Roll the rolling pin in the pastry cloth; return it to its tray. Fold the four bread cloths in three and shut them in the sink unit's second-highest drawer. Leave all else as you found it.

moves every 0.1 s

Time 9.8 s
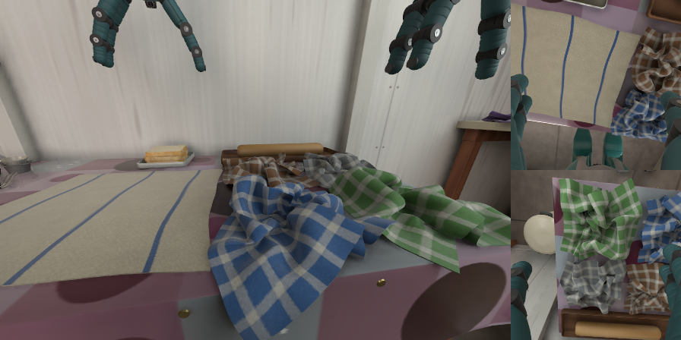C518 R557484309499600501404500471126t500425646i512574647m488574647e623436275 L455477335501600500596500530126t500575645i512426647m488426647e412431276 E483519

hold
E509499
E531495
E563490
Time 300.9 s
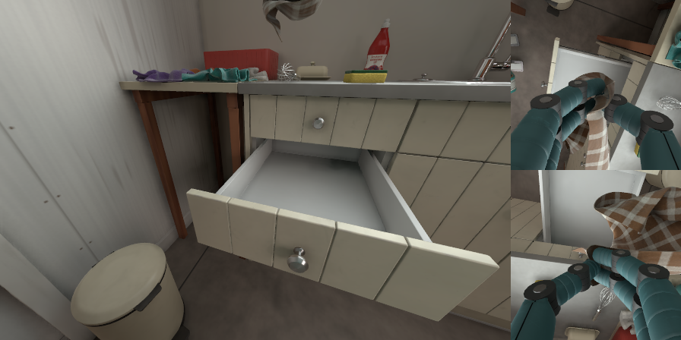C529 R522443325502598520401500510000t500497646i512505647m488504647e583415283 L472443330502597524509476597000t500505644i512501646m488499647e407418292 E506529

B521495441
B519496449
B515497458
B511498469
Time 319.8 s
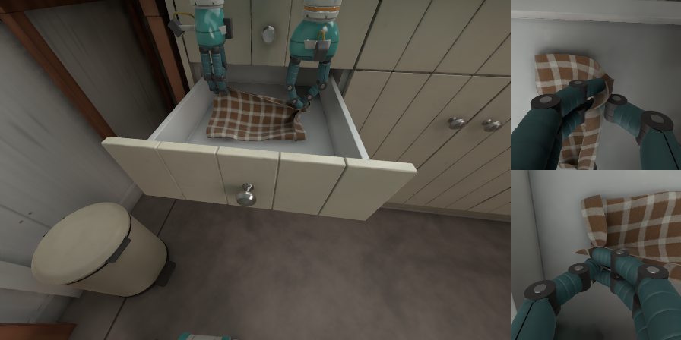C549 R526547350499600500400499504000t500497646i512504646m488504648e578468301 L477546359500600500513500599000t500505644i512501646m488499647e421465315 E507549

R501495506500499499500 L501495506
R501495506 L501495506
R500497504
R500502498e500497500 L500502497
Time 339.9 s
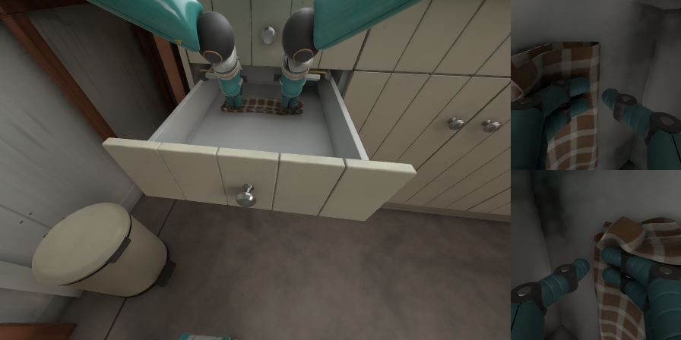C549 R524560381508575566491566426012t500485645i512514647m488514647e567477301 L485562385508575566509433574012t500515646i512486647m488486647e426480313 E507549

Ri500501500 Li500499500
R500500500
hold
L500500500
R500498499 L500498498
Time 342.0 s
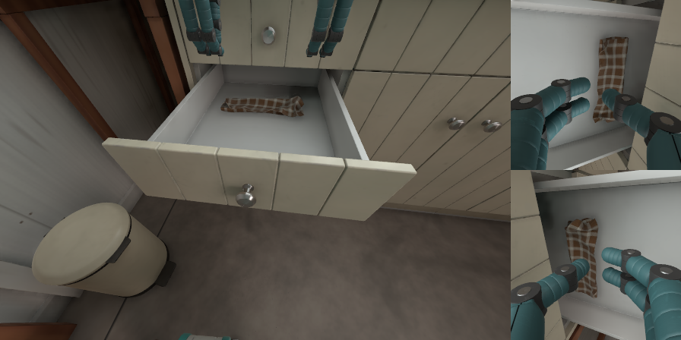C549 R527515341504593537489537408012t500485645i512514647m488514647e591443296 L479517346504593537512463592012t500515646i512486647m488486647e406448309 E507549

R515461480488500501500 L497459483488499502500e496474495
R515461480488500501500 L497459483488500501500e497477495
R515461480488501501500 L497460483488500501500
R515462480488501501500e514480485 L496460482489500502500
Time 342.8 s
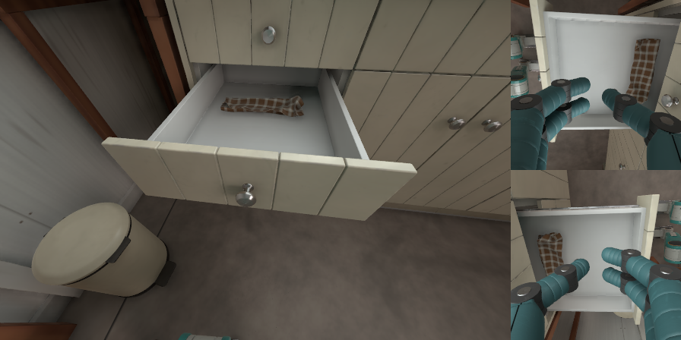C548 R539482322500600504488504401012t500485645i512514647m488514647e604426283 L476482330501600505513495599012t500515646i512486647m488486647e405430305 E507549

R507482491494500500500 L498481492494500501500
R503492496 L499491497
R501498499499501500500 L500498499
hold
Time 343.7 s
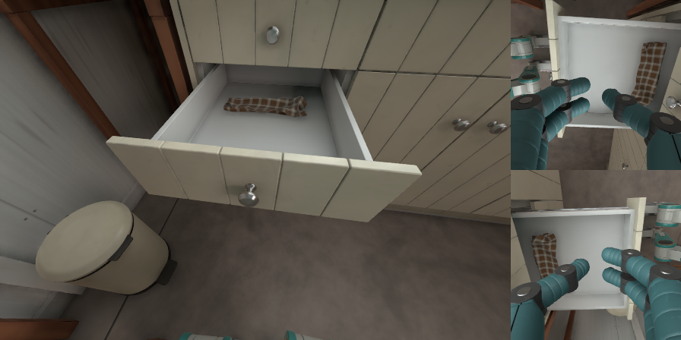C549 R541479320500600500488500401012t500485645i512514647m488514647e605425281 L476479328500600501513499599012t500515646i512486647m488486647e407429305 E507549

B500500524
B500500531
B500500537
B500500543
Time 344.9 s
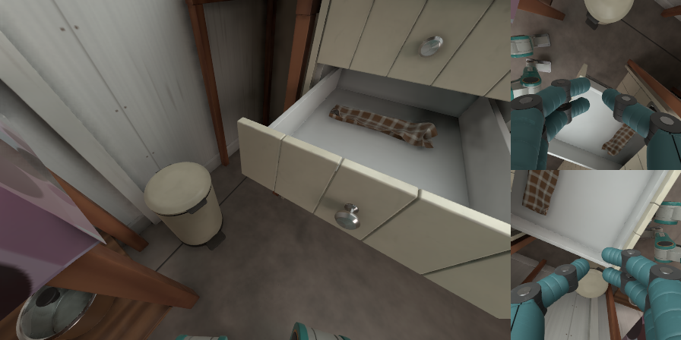C549 R541479320500600500488500401012t500485645i512514647m488514647e607425279 L476479328500600501513499599012t500515646i512486647m488486647e409429308 E507549

B500501581
B500500582
B500500583
B500500583
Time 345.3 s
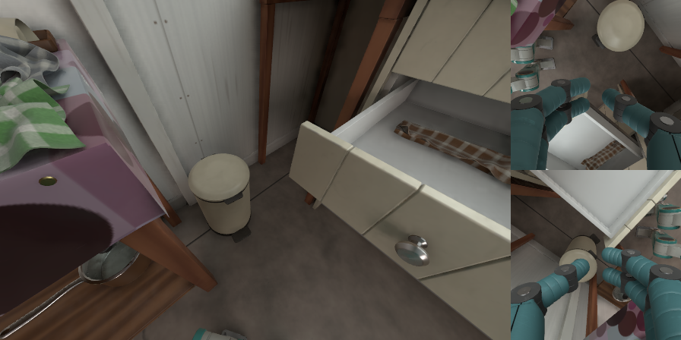C549 R541479320500600500488500401012t500485645i512514647m488514647e607425279 L476479328500600501513499599012t500515646i512486647m488486647e409429308 E507549

B500500583
L500500500 B500500582
B500500581
B500500580
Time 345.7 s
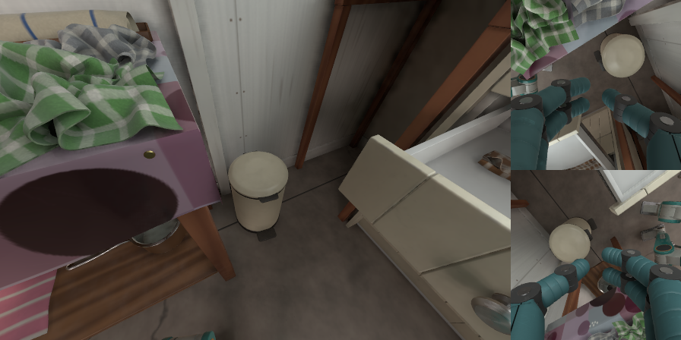C549 R541479320500600500488500401012t500485645i512514647m488514647e607425279 L476479328500600501513499599012t500515646i512486647m488486647e409429308 E507549

B500500577
B500500574
B500500571
B500500567
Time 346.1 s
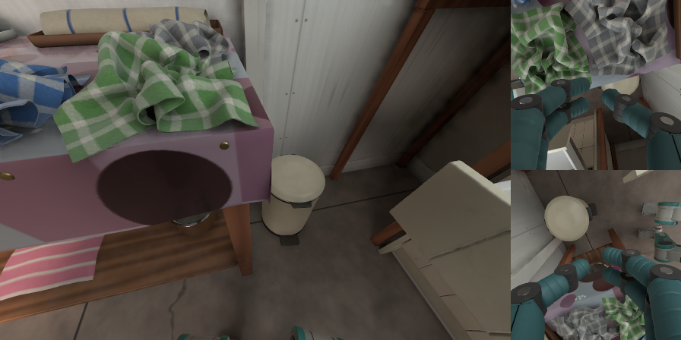C549 R541479320500600500488500401012t500485645i512514647m488514647e605425282 L476479328500600501513499599012t500515646i512486647m488486647e406429305 E507549

B500500562
B500500557
R500500500 B500500552
B500500547
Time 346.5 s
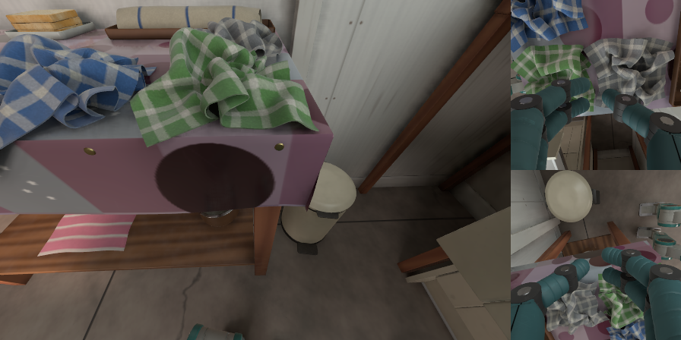C549 R541479320500600500488500401012t500485645i512514647m488514647e605425282 L476479328500600501513499599012t500515646i512486647m488486647e406429305 E507549

B500500541
B500500534
B500500528
B500500521
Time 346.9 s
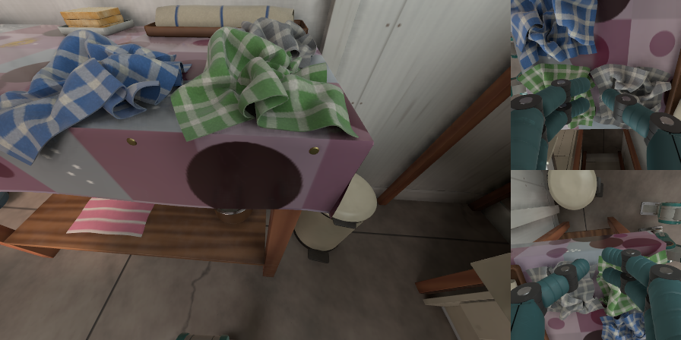C549 R541479320500600500488500401012t500485645i512514647m488514647e605425281 L476479328500600501513499599012t500515646i512486647m488486647e407429306 E507549

B500500514
B500500507
hold
hold
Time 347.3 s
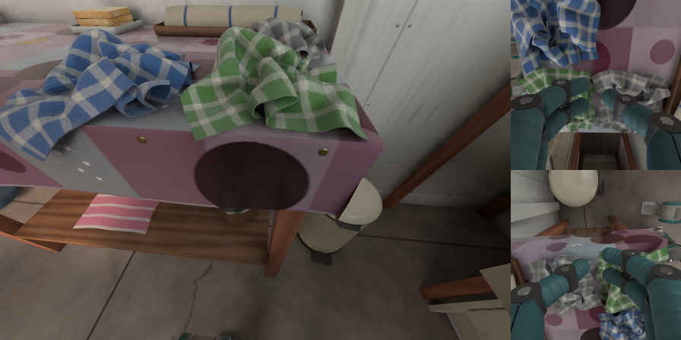C549 R541479320500600500488500401012t500485645i512514647m488514647e605425282 L476479328500600501513499599012t500515646i512486647m488486647e406429305 E507549

E500498
E501481
E503452
E505422
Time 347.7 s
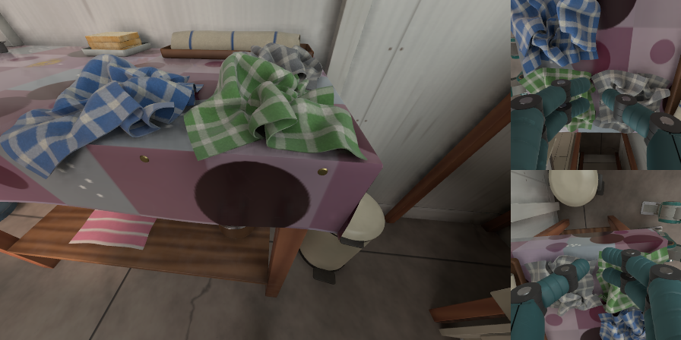C542 R541481319500600500487500401012t500485645i512514647m488514647e605427280 L477481327500600501513499599012t500515646i512486647m488486647e407431304 E507542

E506405
E506410
E504436
hold
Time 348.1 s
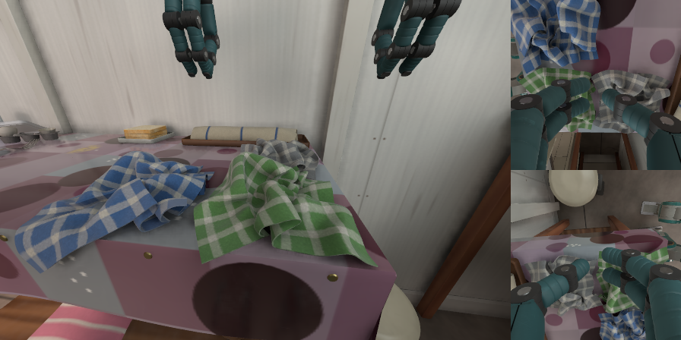C522 R543488316500600500485500401012t500485645i512514647m488514647e606435275 L479489325500600501516499599012t500515646i512486647m488486647e408438304 E509522

hold
hold
hold
hold
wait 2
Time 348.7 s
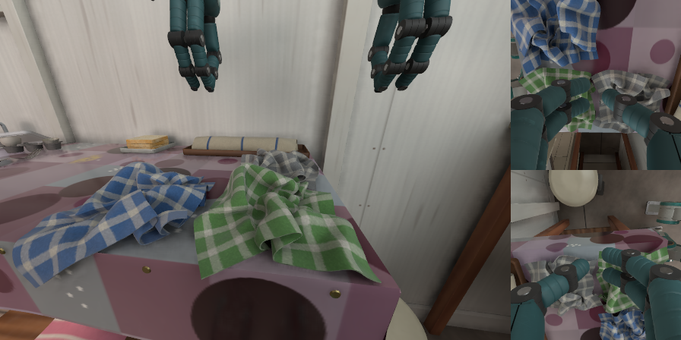C520 R543489315500600500484500401012t500485645i512514647m488514647e606435275 L479489325500600501516499599012t500515646i512486647m488486647e408439304 E509520

B496500501
B485499501
B472497501
B459496502
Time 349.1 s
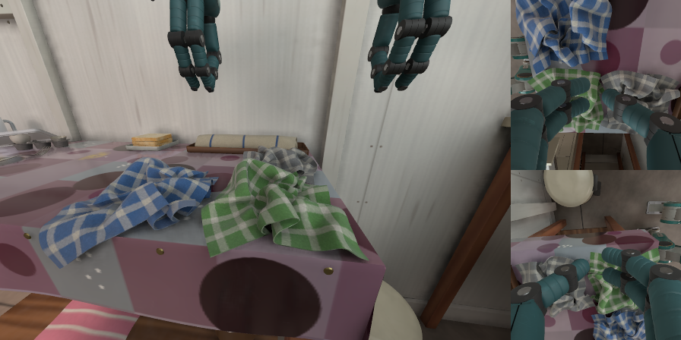C520 R543489315500600500484500401012t500485645i512514647m488514647e606435277 L479489325500600500516500599012t500515646i512486647m488486647e409439306 E509520

B450495503
B443495503
B439495503
B439495503
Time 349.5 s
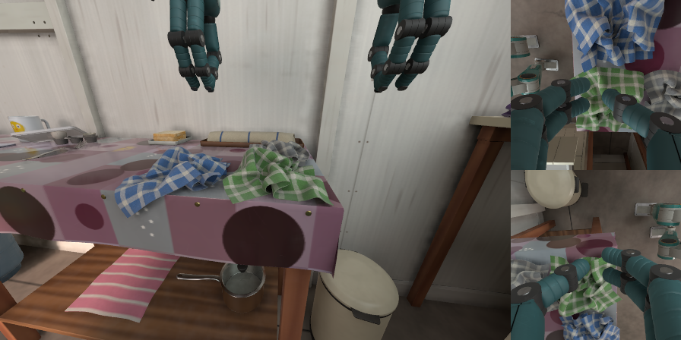C520 R543489315500600500484500401012t500485645i512514647m488514647e606435278 L479489325500600501516499599012t500515646i512486647m488486647e409439308 E509520

B442495503
B448495502
B456496502
B466497502
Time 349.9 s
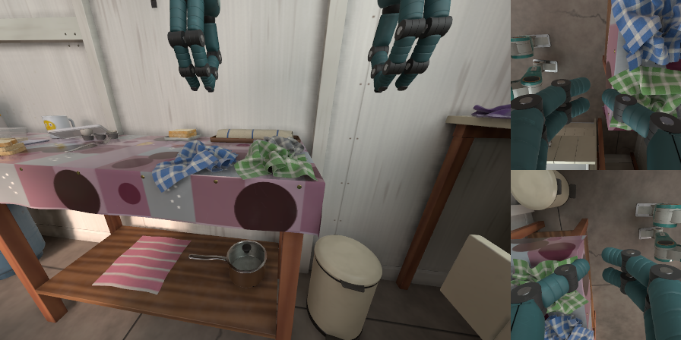C520 R543489315500600500484500401012t500485645i512514647m488514647e606435277 L479489325500600501516499599012t500515646i512486647m488486647e409439307 E509520

B479498501
B492499500
hold
hold
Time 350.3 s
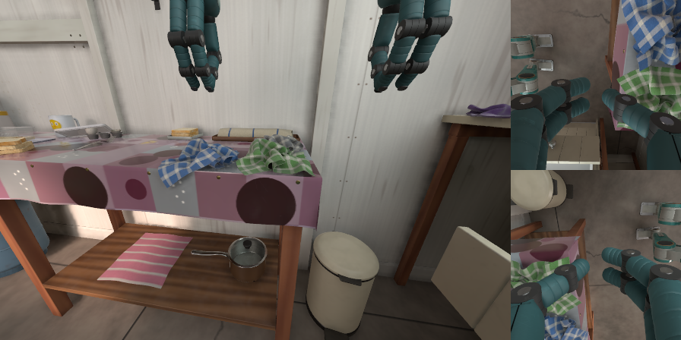C520 R543489315500600500484500401012t500485645i512514647m488514647e606435275 L479489325500600501516499599012t500515646i512486647m488486647e408439304 E509520

hold
hold
hold
hold
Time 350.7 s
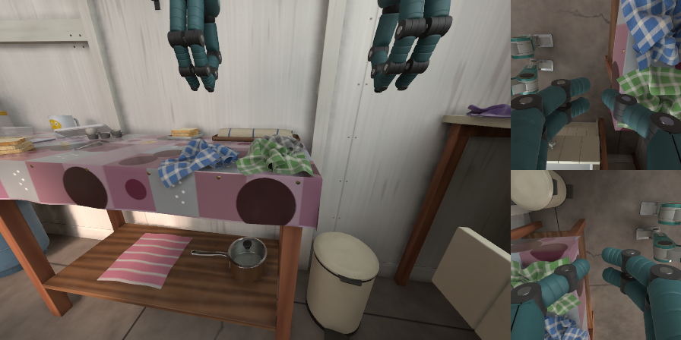C520 R543489315500600500484500401012t500485645i512514647m488514647e606435275 L479489325500600501516499599012t500515646i512486647m488486647e408439304 E509520

hold
R497504502503500499500t500491500i500509500m500509500 L500502501502499500500t500508500i500492500m500491500
R493509505507500499500t500483500i500517500m500517500 L499504501505498500500t500517500i500483500m500483500
R488516508511500499500t500482500i500519500m500519500 L498508502508497499500m500484500
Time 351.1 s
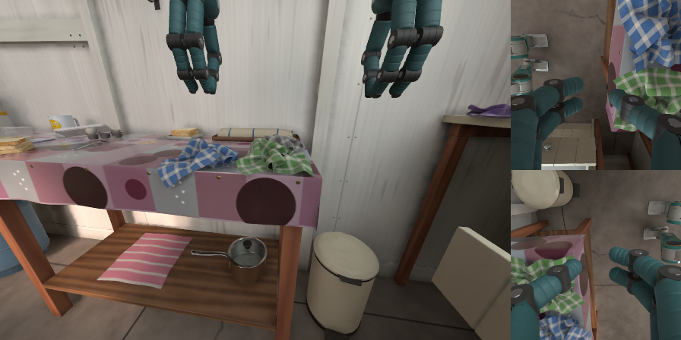C520 R541492317501600507484507402034t500474646i512524647m488524647e606436276 L479490326500600506514494599032t500526646i512476647m488476647e408439304 E509520

R485521511515499498500i500513500m500513500 L498511503510496499500
R484523512517499497500 L497512503511495499500
R483524513517500498500 L497512504512495499500
R482524513517500498500 L498513504512495499500
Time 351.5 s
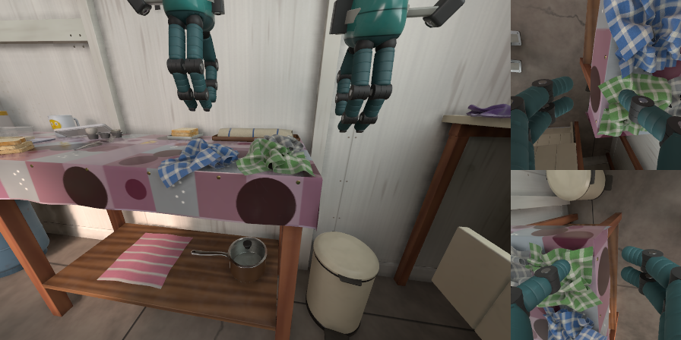C520 R534502323505595532485532406051t500465645i512534647m488534647e602439280 L478496328500597523506477597045t500532646i512470647m488469647e405440303 E509520

R483524512517499498500e484507513 L498513504512494499500
R483524512517499498500 L498513504512495499500
R484525512516500498500 L499514504512495499500
R487527512516500498500 L502518505513495500500
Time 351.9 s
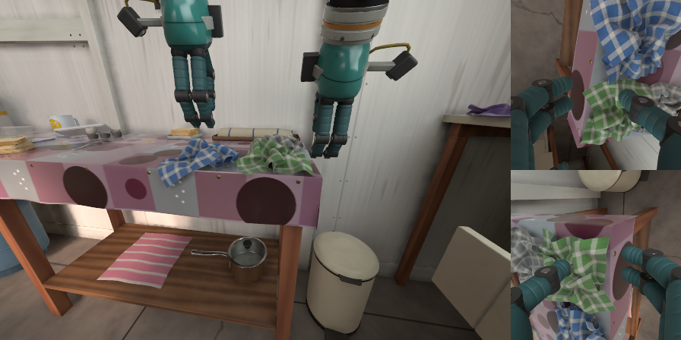C520 R527513329508584554487554417051t500465645i512534647m488534647e595443286 L477501330499591541498459591046t500532646i512469647m488469647e404442303 E509520

R491529511515499497500 L505523507515495500500
R494531509515499498500 L508528508515495501500e519512513
R496531508514500498500 L510529508515495501500
R497525506511500499500 L509523507512496500500
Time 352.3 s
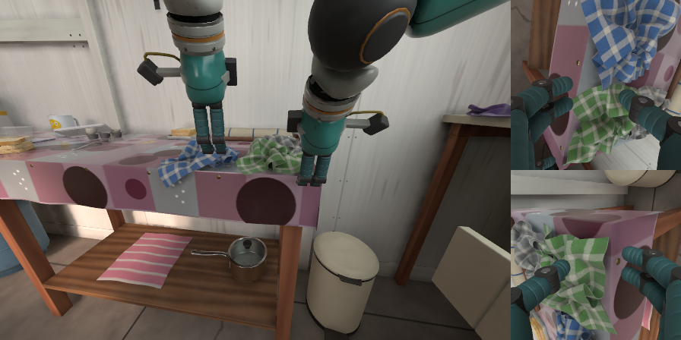C520 R525526334511570570490571430051t500465645i512534647m488534647e588454292 L481513334494580560492440580046t500532646i512469647m488469647e412448308 E509520

R498517505507500499500 L506515505508498500500
R499508503 L503507502504499500500
R500502501501500500500
hold
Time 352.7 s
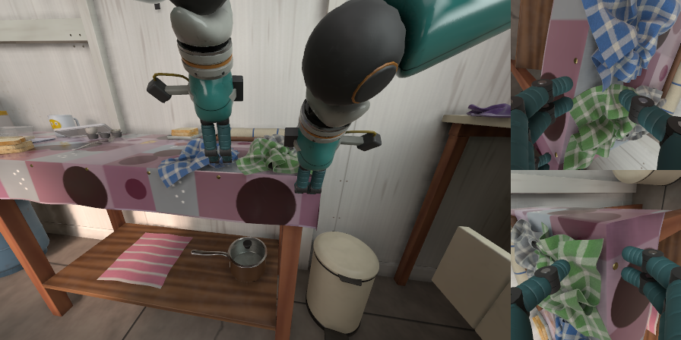C520 R524529335511567574490574434051t500465645i512534647m488534647e586459293 L482516335493577564491436576046t500532646i512469647m488469647e415451310 E509520

hold
hold
hold
L500500501
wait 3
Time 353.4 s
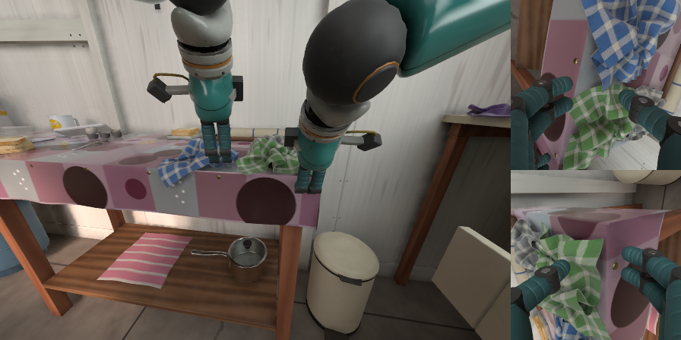C520 R524529335511567573490574434051t500465645i512534647m488534647e586459293 L482516336493577563491436576046t500532646i512469647m488469647e415451310 E509520

R500502500
R500505501
R499508503
R499510503
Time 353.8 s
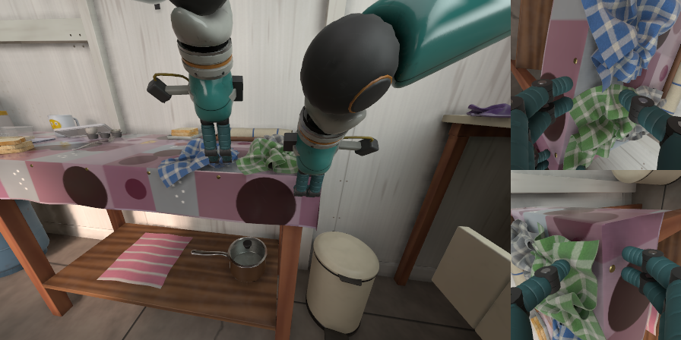C520 R524531336511567573490574434051t500465645i512534647m488534647e585460293 L482516336493577563491436576046t500532646i512469647m488469647e415451310 E509520

R499509503
R500506502
R500503501500499499500
hold
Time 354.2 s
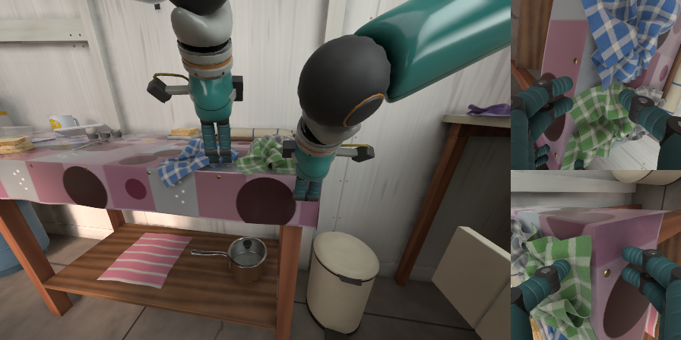C520 R524533337511567574491574434051t500465645i512534647m488534647e585462294 L482516336493577563491436576046t500532646i512469647m488469647e415451310 E509520

R500499500500500500500
hold
R500500500
hold
R500501500
R500502500
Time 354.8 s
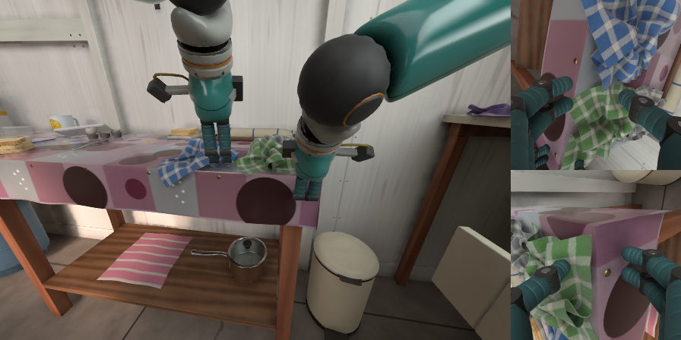C520 R524533337511567574491574434051t500465645i512534647m488534647e585462294 L482516336493577563491436576046t500532646i512469647m488469647e415451310 E509520

R500503500
R500503500
R500503500
R500503500
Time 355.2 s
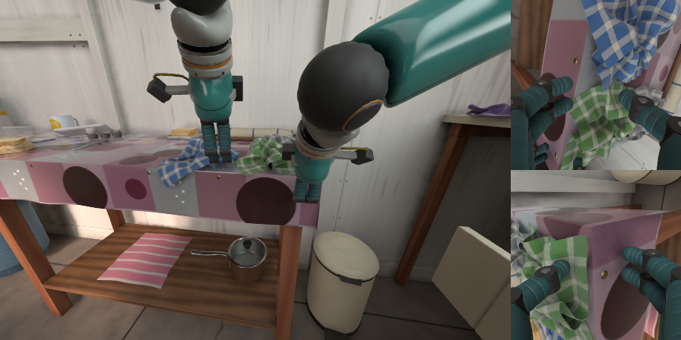C520 R524535337511567573491574434051t500465645i512534647m488534647e585463294 L482516336493577563491436576046t500532646i512469647m488469647e415451310 E509520

R500503500
R500502500
R500503500
R500503500
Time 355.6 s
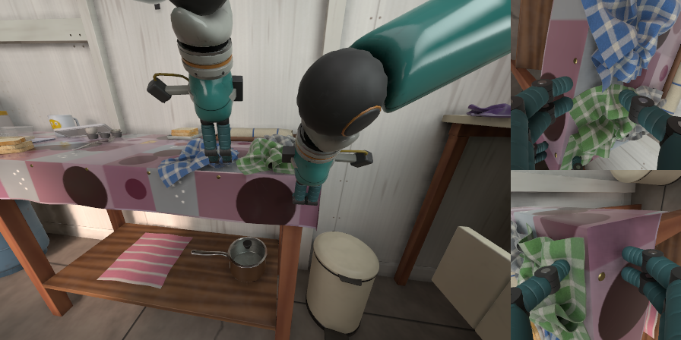C520 R524536337511567574491574434052t500465645i512534647m488534647e585464294 L482516336493577563491436576046t500532646i512469647m488469647e415451310 E509520

R500503500
R500500500
R500499500
hold
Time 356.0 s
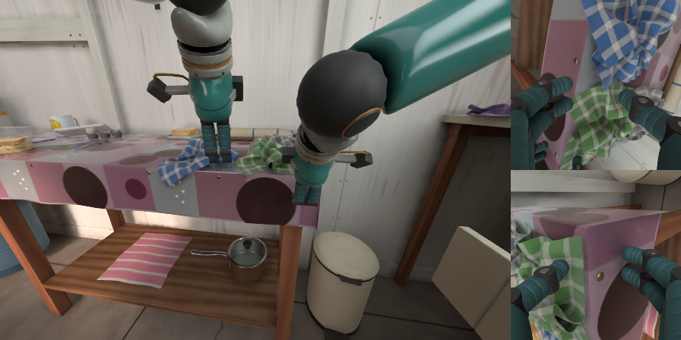C520 R524536337511567574491574434053t500464645i512534647m488534647e584464294 L482516336493577563491436576046t500532646i512469647m488469647e415451310 E509520

hold
Rt500502500
hold
R500500498
R499501495
R498501492
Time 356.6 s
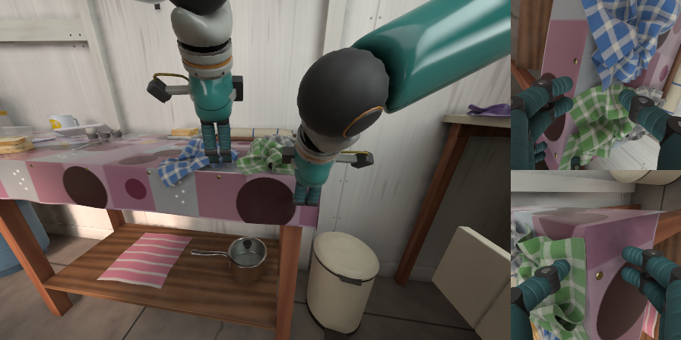C520 R524536336511567574491574434052t500465646i512534647m488534647e584464294 L482516336493577563491436576046t500532646i512469647m488469647e415451310 E509520

R498500491
R499500491
R499501491
R499501492
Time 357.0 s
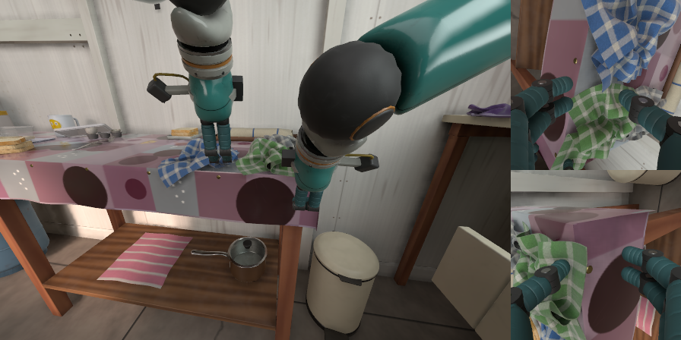C520 R523536332511567574491574434052t500465646i512534647m488534647e584464294 L482516336493577563491436576046t500532646i512469647m488469647e415451310 E509520

R499500492
R499500493
hold
hold
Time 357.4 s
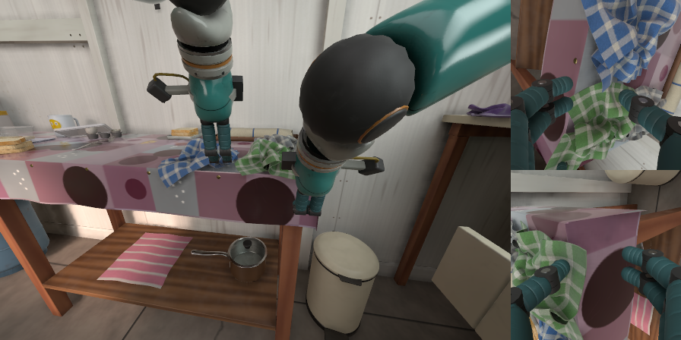C520 R523536329511567574491574434052t500465646i512534647m488534647e583465294 L482516336493577563491436576046t500532646i512469647m488469647e415451310 E509520

hold
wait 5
R500499501t500505500i500495500m500495500
R500498502
R500498502t500505500i500495500m500495500
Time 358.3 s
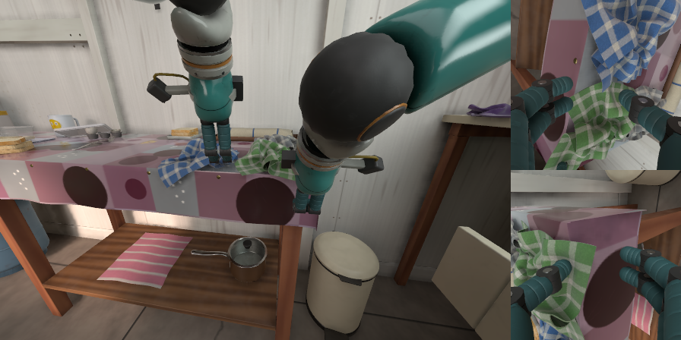C520 R523535330511567574491574434046t500468646i512531647m488531647e583464294 L482516336493577563491436576046t500532646i512469647m488469647e415451310 E509520

R501498502t500505500i500495500m500495500
R501498502t500505500i500495500m500495500
R500497502t500505500i500495500m500494500
R500497502t500506500i500495500m500495500
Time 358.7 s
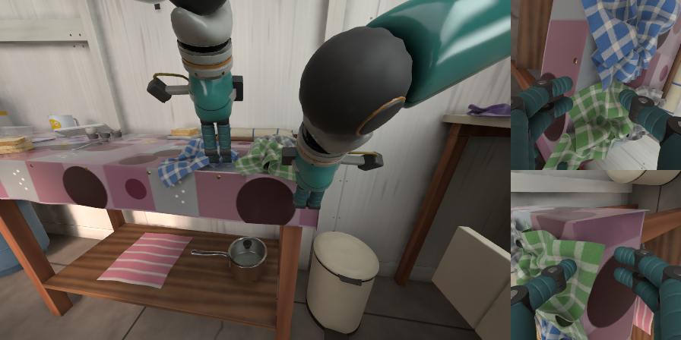C520 R523534330511567573491574434036t500472646i512525647m488525647e584464294 L482516336493577563491436576046t500532646i512469647m488469647e415451310 E509520

R500497502t500506500i500495500m500494500
R500497502t500506500i500495500m500494500
R500498502t500506500i500495500m500494500
R500498502t500506500i500495500m500494500
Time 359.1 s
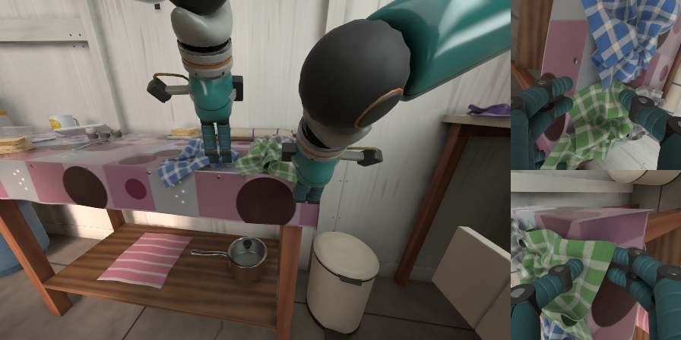C520 R523533331511567574491574434023t500479646i512520647m488518647e584463294 L482516336493577563491436576046t500532646i512469647m488469647e415451310 E509520

R500497502t500506500i500495500m500494500
R500497502t500506500i500495500m500494500
R500498502t500506500i500495500m500494500
R500498502t500506500i500495500m500494500
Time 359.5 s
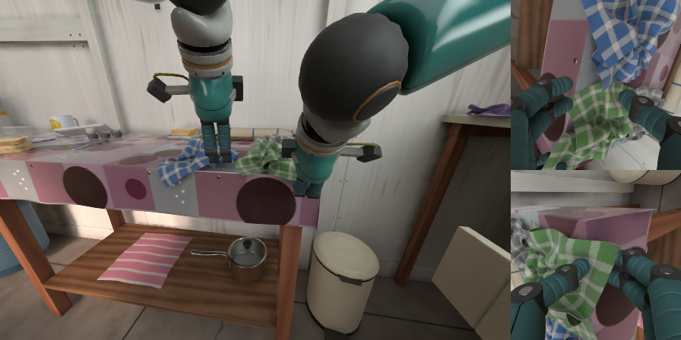C520 R523532332511567574491574434011t500485646i512515647m488512647e584462294 L482516336493577563491436576046t500532646i512469647m488469647e415451310 E509520

R501498502t500506500i500494500m500494500
R501498502t500507500i500494500m500494500
R500498502t500507499i500494499m500494499
R500498502t500507499i500494500m500494500
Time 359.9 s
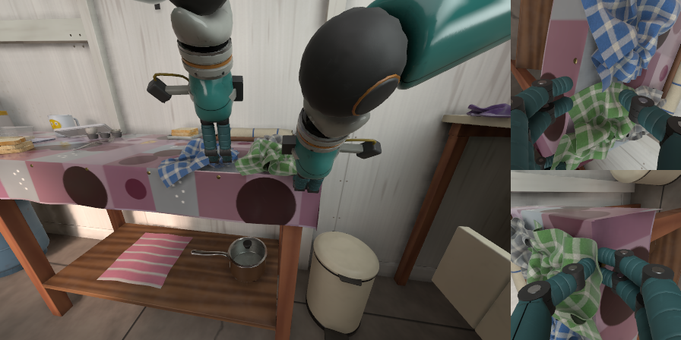C520 R523531333511567574491574434000t500491647i512508647m488506647e585461294 L482516336493577563491436576046t500532646i512469647m488469647e415451310 E509520

R501498502t500507499i500495500
Rt500502499i500494500m500495499
Rt500510495i500494497m500492496
Ri500493497m500491496
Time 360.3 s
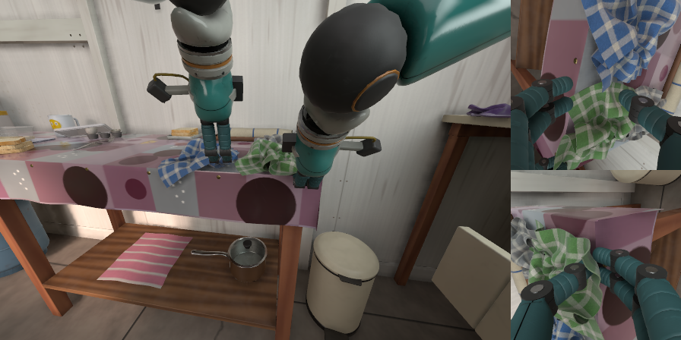C520 R523530333511567573491574434000t500492647i512505648m488505648e585461294 L482516336493577563491436576046t500532646i512469647m488469647e415451310 E509520

hold
Rt500510496
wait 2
R503499499 L504503500502499500500
R507498497 L509506499503498501500
R512497495 L514509498505497501500
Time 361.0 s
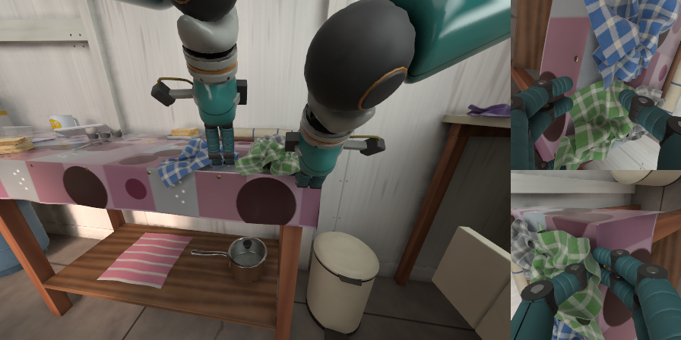C520 R525530333511567574491574434000t500493647i512505648m488504648e587460293 L484517335492575565490434575046t500532646i512469647m488469647e419453312 E509520

R515495493t500511495i500493497m500491496 L519511498507496501500
R517494493t500512495m500490496 L520514498508496501500
R517495493i500492496m500489495 L519515499507496501500
R517496493t500513494i500491496 L517516501504497501500
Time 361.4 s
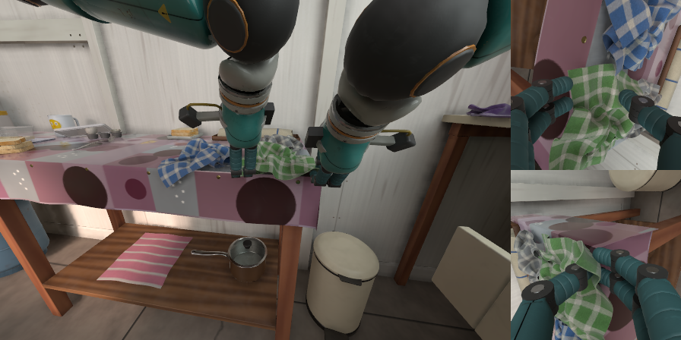C520 R531528330511567574491574434000t500494647i512505648m488504648e594458290 L491522335487569571487427568046t500532646i512469647m488469647e433460315 E509520

R516497493t500514494m500488495 L515517503e521510502
R513498495t500515493i500490495 L511514503
R509499497i500489495m500487494 L508509503
R505499498500501500500t500516492m500486494 L503505502
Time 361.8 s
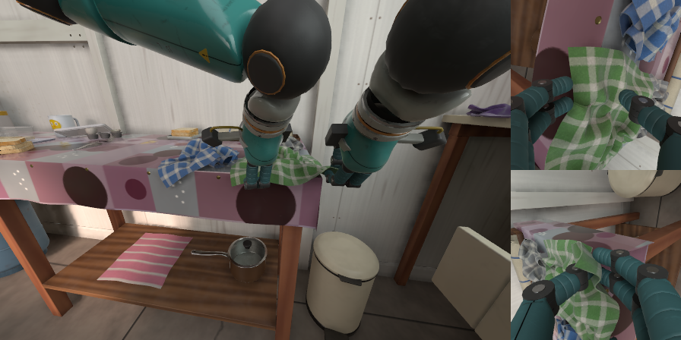C520 R538527328511567574491574434000t500494647i512505647m488504648e599457286 L497529336485567573487426566046t500532646i512469647m488469647e440464316 E509520

R501500499t500517491i500488494m500486493
Ri500487494m500485493
Rt500518490i500486493
Rt500519490m500484492
